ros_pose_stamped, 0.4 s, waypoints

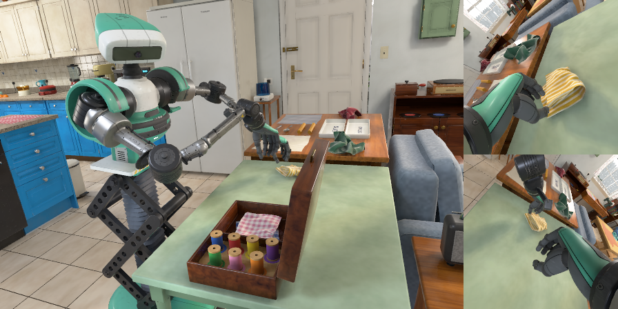R 478 117 170, 0 -1 -100, 26 97 -1, 20, tips 15 30 124, 21 65 125, 4 64 125, -13 65 121, -28 67 110. L 486 371 56, 7 5 -100, -78 -62 -9, 26, tips 15 -27 124, 21 -67 125, 4 -68 126, -13 -68 122, -28 -70 109. Base. Camera 810 -987 564, -37 87 -32, 93 36 -9
right_pose: {position: {x: 0.4784, y: 0.1175, z: 0.1700}, orientation: {x: 0.131, y: 0.991, z: -0.005, w: 0.003}}
right_gripper: {position: 0.0200}
right_thumb: {thumb_x: 0.0149, thumb_y: 0.0296, thumb_z: 0.1244}
right_index: {index_x: 0.0213, index_y: 0.0648, index_z: 0.1252}
right_middle: {middle_x: 0.0040, middle_y: 0.0645, middle_z: 0.1254}
right_ring: {ring_x: -0.0128, ring_y: 0.0645, ring_z: 0.1213}
right_little: {little_x: -0.0275, little_y: 0.0666, little_z: 0.1096}
left_pose: {position: {x: 0.4858, y: 0.3715, z: 0.0556}, orientation: {x: -0.900, y: 0.434, z: -0.020, w: 0.039}}
left_gripper: {position: 0.0259}
left_thumb: {thumb_x: 0.0147, thumb_y: -0.0267, thumb_z: 0.1241}
left_index: {index_x: 0.0213, index_y: -0.0674, index_z: 0.1255}
left_middle: {middle_x: 0.0039, middle_y: -0.0676, middle_z: 0.1256}
left_ring: {ring_x: -0.0128, ring_y: -0.0680, ring_z: 0.1221}
left_little: {little_x: -0.0276, little_y: -0.0698, little_z: 0.1092}
base: {forward: 0.0000, left: 0.0000, turn_left: 0.000}

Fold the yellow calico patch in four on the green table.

right_pose: {position: {x: 0.4786, y: 0.1174, z: 0.1698}, orientation: {x: 0.131, y: 0.991, z: -0.005, w: 0.003}}
right_gripper: {position: 0.0199}
right_thumb: {thumb_x: 0.0149, thumb_y: 0.0297, thumb_z: 0.1243}
right_index: {index_x: 0.0214, index_y: 0.0648, index_z: 0.1252}
right_middle: {middle_x: 0.0039, middle_y: 0.0644, middle_z: 0.1254}
right_ring: {ring_x: -0.0130, ring_y: 0.0647, ring_z: 0.1213}
right_little: {little_x: -0.0274, little_y: 0.0667, little_z: 0.1096}
left_pose: {position: {x: 0.4908, y: 0.3666, z: 0.0224}, orientation: {x: -0.931, y: 0.362, z: -0.018, w: 0.049}}
left_gripper: {position: 0.0256}
left_thumb: {thumb_x: 0.0148, thumb_y: -0.0266, thumb_z: 0.1241}
left_index: {index_x: 0.0213, index_y: -0.0675, index_z: 0.1255}
left_middle: {middle_x: 0.0039, middle_y: -0.0677, middle_z: 0.1256}
left_little: {little_x: -0.0277, little_y: -0.0700, little_z: 0.1092}
base: {forward: 0.0000, left: -0.0001, turn_left: 0.000}
